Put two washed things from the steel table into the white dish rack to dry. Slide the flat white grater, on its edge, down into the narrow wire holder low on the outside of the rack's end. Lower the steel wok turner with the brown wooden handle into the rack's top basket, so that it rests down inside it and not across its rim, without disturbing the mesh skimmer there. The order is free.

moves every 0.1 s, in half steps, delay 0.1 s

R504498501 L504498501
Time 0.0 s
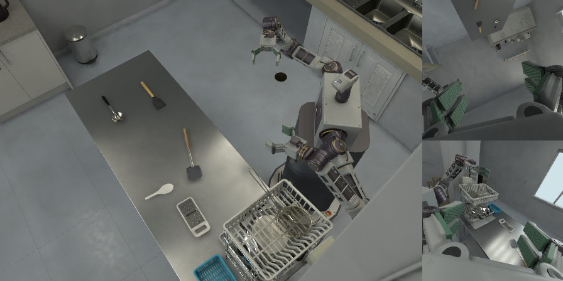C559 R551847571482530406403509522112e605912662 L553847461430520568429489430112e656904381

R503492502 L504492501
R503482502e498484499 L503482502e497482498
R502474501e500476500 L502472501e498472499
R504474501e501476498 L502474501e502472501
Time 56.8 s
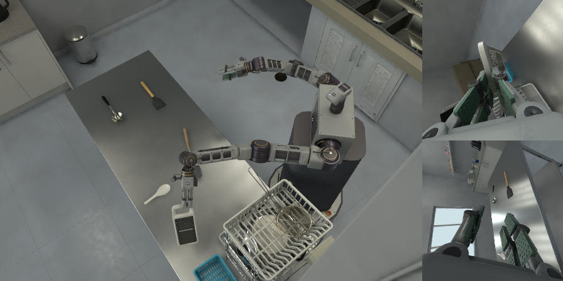C559 R497920620407538504536592482044e618958661 L446920409493563423486576564009e544913478

L523484477489512467500
L525486476492512467500
L525486476492512467500
L525488476492512467500e499496484
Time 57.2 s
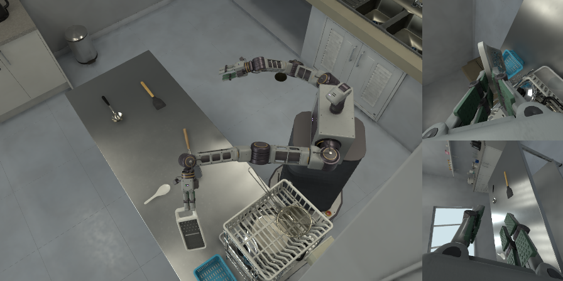C559 R497920620407538504536592482044e618958661 L450917403502558418514581557009e543913474

L525490476493514465500e498498489
L523490477493512465500e497496483
L525490476493512465500
L525492476495512465500
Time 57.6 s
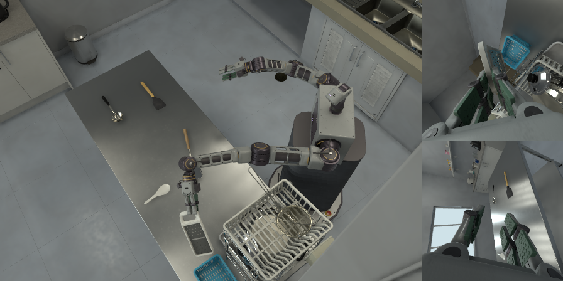C559 R497920620407538504536591482044e618958661 L454915399507552415536578551009e543914474

L525494476497510466500
L525496476495510465500
L525498476497510463500
L526498477497508463500
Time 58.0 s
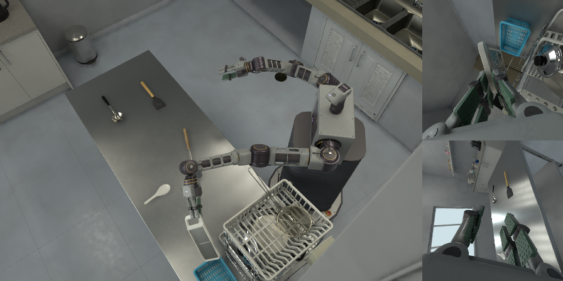C559 R497919619407538504536592482044e618958661 L458915393514547413562565544009e543917473

L527500475498508464500
L526504477498508464500
L526504477498506464500
L526504477498506464500
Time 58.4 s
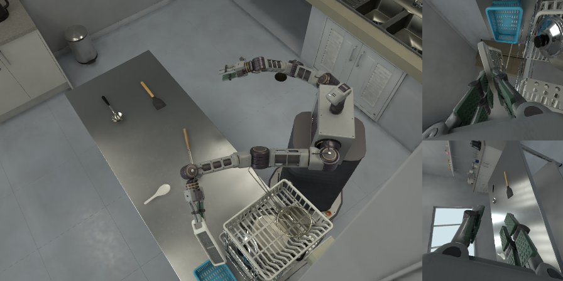C559 R497919620407538504536592482044e618958661 L463916388521541411579546540009e543921471

L526508477499506463500
L525512479499504463500
L527514480499502463500
L527516480499502463500e501512488
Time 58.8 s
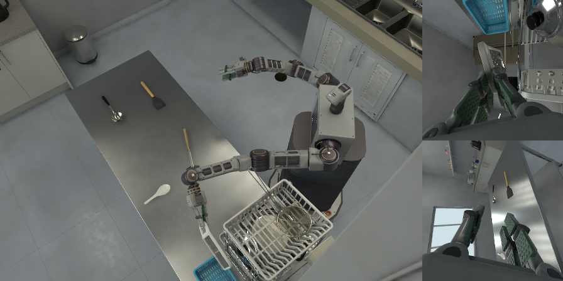C559 R497919619407538504536592482044e618958661 L468919383528534410590523537009e543925470

L529520479502502462500e503516492
L530522482501500464500
L532524483500500466500
L532528486499500470500
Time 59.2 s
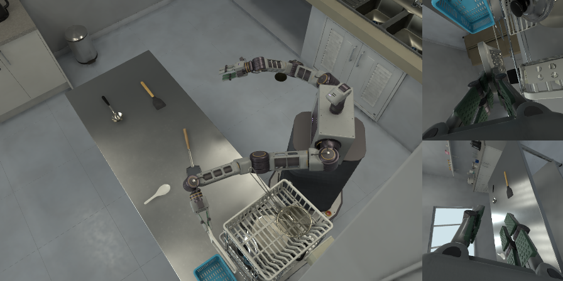C559 R497919619407538504536592482044e618958661 L472924379534527410593501536009e544929470

L531524490499500477500
L525518496499500484500
L517508500
hold
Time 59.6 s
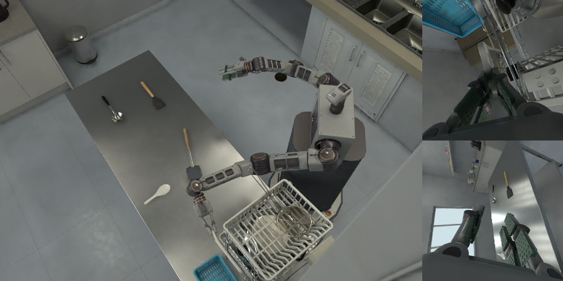C559 R497919619407538504536592482044e618958661 L478929377538521410592487536009e546938472

hold
hold
L512508496
L523522495499498502500
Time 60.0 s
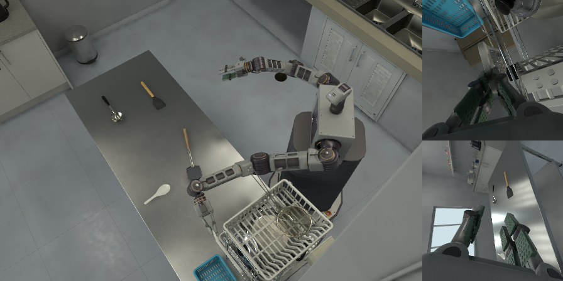C559 R497919619407538504536592482044e618958661 L478930377538521410592487536009e546938472

L532532493
L535534493497498500500
L528534495496498502500
L518534498495498504500
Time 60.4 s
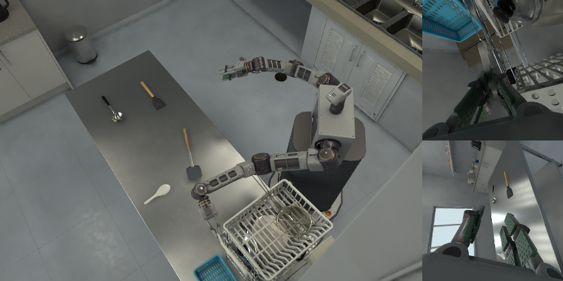C559 R497919619407538504536592482044e618958661 L484938376539520410592489537009e548946476

L510532503497498505500
L509534501497498505500
L506534502495500507500e506514502
L509540501493500507500
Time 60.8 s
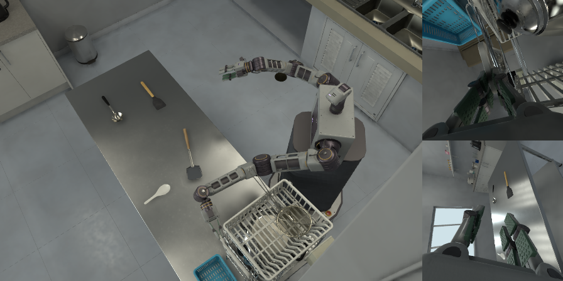C559 R497920619407538504536592482044e618958661 L486946376539519410592494538009e550951477

L508546503495500507500
L507548500495500507500
L506552499
L506554499496502502500
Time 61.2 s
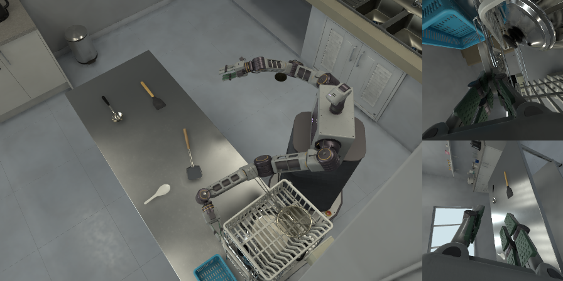C559 R497919620407538504536592482044e618958661 L486957376538518409592499538009e553956477

L506554499
L506552499
L506542499
L506532499
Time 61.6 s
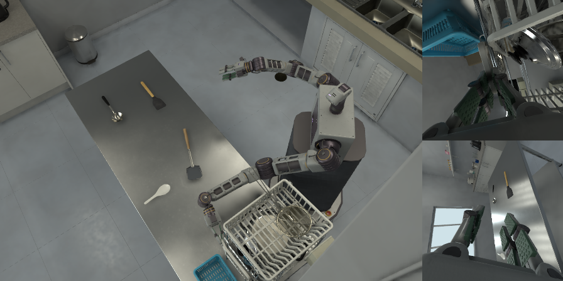C559 R497919619407538504536592482044e618958661 L487967376537517409593500538009e555960476

L506524499e499498492
L506520499
L502510501499500502500
hold
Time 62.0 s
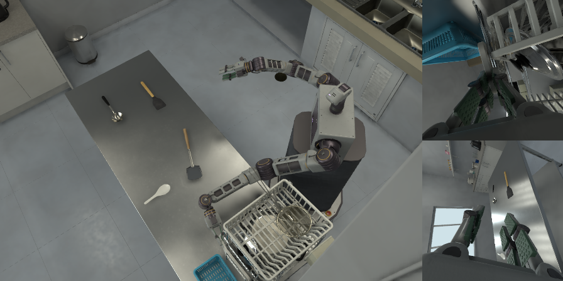C559 R497919619407537504536592482044e618958661 L487973376537517409593500538009e556962475

hold
hold
L503498500502500501518
hold
hold
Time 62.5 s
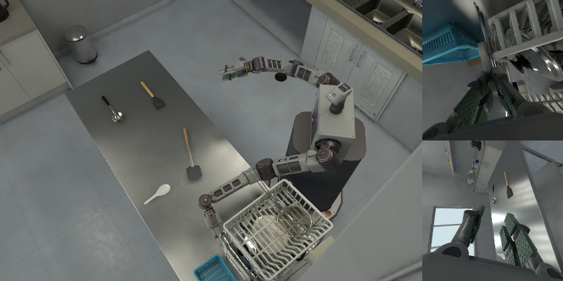C559 R497920620407538504536592482044e618958661 L487973376537518409593501538022e555961475

hold
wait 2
L500496507
L494494523
L488494534
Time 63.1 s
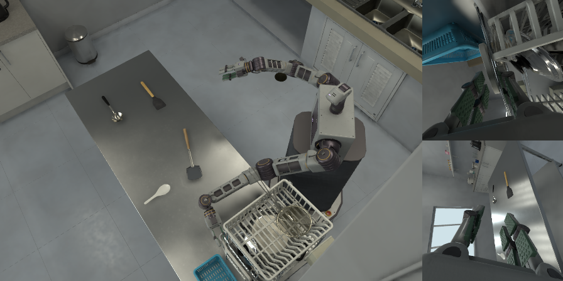C559 R497919619407537504536592482044e618958661 L487973377537518409593501538027e555961475

L487494532
L491494523
L497496510
hold
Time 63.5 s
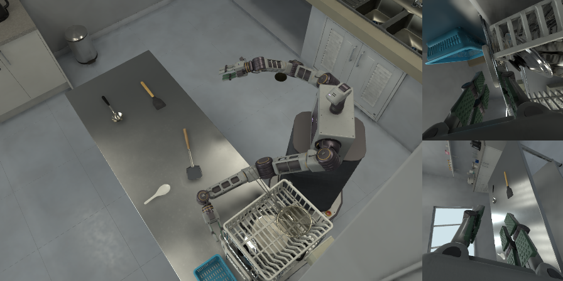C559 R497920620407538504536592482044e618958661 L484972382537518409593501538027e555960476

hold
hold
L506502499500500500472
L507508497
L508512496
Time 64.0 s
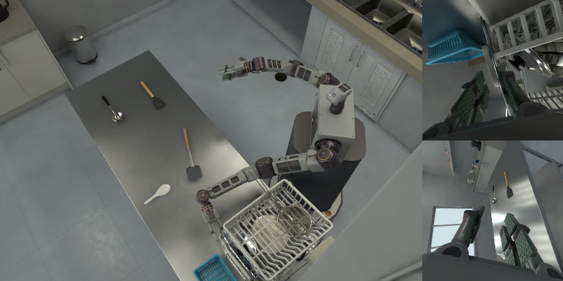C559 R497919620407537504536592482044e618958661 L484973383537518409593501538027e555960476

L507510493
L510504490
L512498486
L513496485
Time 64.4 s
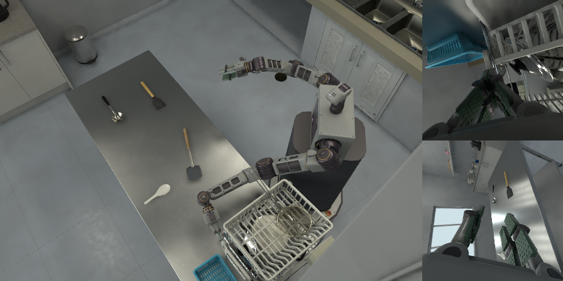C559 R497920620407538504536592482044e618958661 L485976381537518409593500538000e556962476

L512496486
L511498488
hold
hold
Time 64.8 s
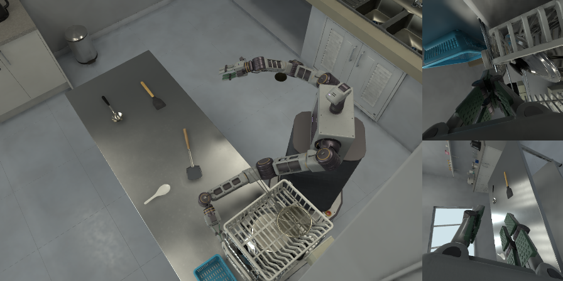C559 R497920620407538504536591482044e618958661 L486975380537517409593501537000e556962476

L502496504
L496494512
L488494521500500500500
L485494524
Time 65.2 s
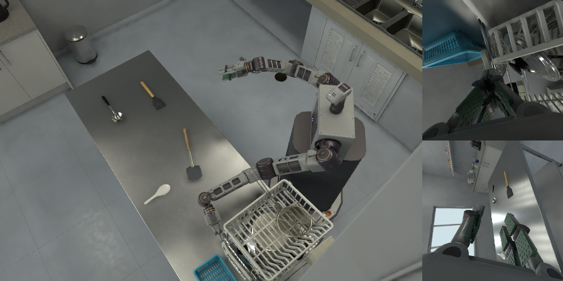C559 R497919619407537504536592482044e618958661 L486975380537518409593501538000e556962476

R502498501 L487494525
L491492523
L495494514
hold
